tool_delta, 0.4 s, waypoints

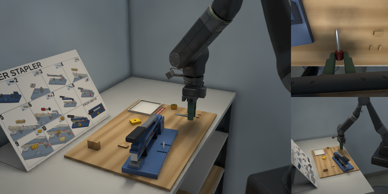R 160 447 918, 1 100 0, 39 0 92, 18. Base. Camera 1349, -1 38 93, 100 1 0

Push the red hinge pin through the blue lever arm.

R507407489501500492492 B500500500
